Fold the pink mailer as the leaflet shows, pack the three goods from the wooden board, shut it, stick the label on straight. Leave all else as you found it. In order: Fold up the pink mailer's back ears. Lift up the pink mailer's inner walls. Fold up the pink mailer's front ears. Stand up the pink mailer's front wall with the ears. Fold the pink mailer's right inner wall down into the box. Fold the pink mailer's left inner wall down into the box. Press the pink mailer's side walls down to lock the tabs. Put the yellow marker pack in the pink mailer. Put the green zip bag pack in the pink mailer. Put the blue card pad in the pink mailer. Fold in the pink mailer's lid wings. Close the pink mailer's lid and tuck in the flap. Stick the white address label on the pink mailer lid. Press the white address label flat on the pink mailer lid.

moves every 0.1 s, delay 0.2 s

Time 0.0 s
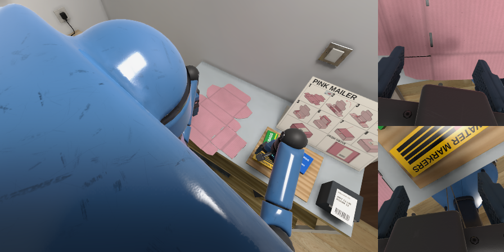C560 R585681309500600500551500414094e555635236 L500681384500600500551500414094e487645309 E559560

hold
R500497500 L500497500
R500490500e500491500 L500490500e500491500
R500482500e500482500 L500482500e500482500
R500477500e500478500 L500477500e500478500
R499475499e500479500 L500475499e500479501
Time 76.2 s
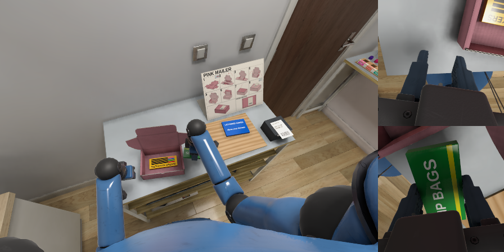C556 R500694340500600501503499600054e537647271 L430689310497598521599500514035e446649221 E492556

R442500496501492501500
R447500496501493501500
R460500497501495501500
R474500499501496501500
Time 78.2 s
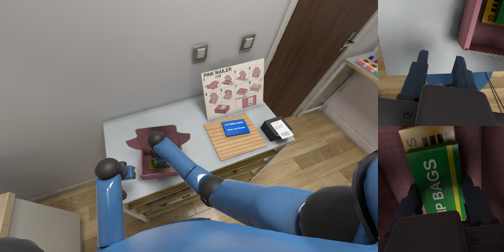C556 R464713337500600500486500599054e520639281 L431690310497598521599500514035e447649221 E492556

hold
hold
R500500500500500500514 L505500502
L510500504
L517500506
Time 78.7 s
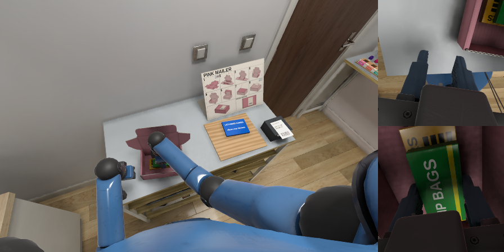C556 R464713337500600500486500599054e520639281 L431690310497598521599500514035e447649221 E492556

R500499500 L524501509500499499500
R500496500 L528501511
R500490500 L529501511500500499500
R500478500501500500500 L530501511499500499500
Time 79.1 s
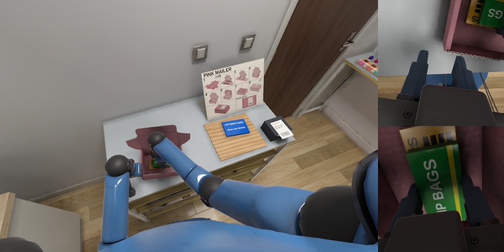C556 R464712337500600500486500599054e520639281 L439690313497598521599499515035e445649222 E492556

R503468500502500500500 L530501511499500498500
R512465500502500500500 L530501511
R524469499 L530501511500499499500
R540478499501501500500 L530501511500499499500
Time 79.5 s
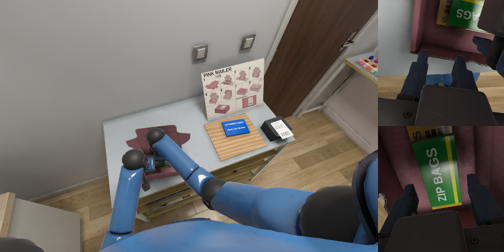C556 R467700337500600502486498599068e523641279 L454691319499598520599498515035e443650230 E492556

R553487500501504500500 L530501511
R560494500501510501500 L528502513500499499500
R561497500502517502500 L527502515
R559499505503524504500 L528502513497498497500
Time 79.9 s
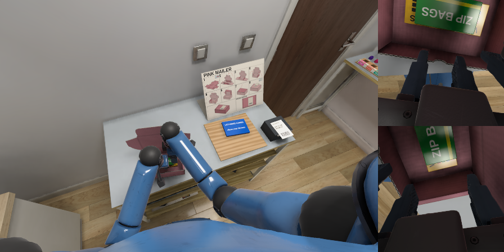C556 R487693338500600502495498600068e534646273 L468691323499598522599498514035e444650236 E492556

R558501509503530504500 L529501511498498498500
R558501510502533504500 L530502511
R557501510502533504500 L530501511500499499500
R557501510502533504500 L529501511500500498500
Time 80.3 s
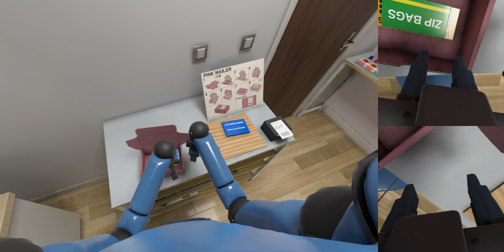C556 R510693340496600507532495595068e543648266 L479692328501598519598496517035e447650244 E492556

R557501509501533505500 L529501511
R557501509500533505500 L530501511499499499500
R557501510500533505500 L530501511
R555501510500532505500 L528501511500500499500
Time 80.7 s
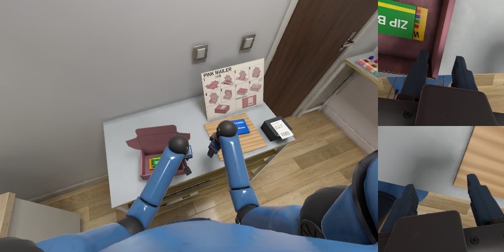C556 R538693345492599511578499562068e550650261 L494693334502598518598495518035e455647254 E492556

R550500509500529505500 L525501510
R537500506500522504500 L519501507500500499500
R524500504500514502500 L512500504
R512500502500507500500 L506499501
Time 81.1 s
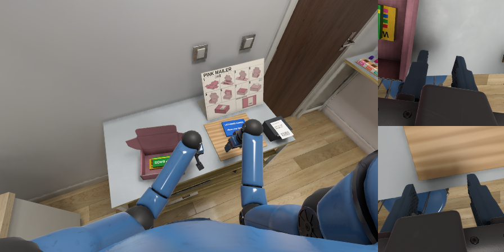C556 R559693349490598515597507524068e552649262 L505693338503598518598494518035e460645260 E492556

L501499500
hold
hold
B500499500
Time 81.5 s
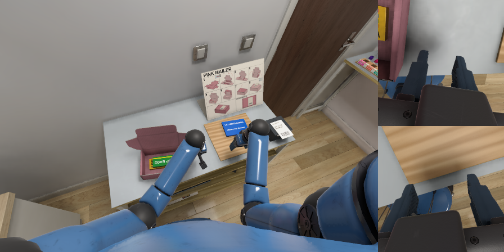C556 R562693349490598515598507518068e553649263 L507693339503598518598493518035e461644261 E492556

B503492500
B507480500
B512466500
R505503503500500501500 B515455500
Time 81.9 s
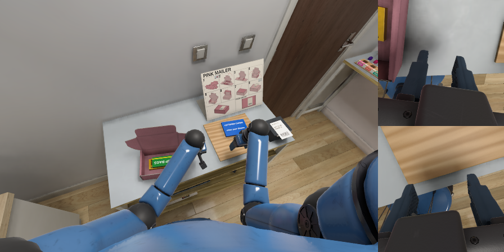C556 R563693350491598515598506518068e554649263 L507693339504598519598493518035e462644262 E492556

R506503503 B518448500
B518446500
B518448500
B515455500
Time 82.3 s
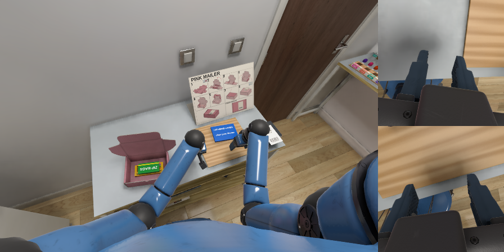C556 R562693349490598516598507518068e550649261 L506693339503598518598493518035e458644260 E492556

B512465500
B507478500
hold
hold
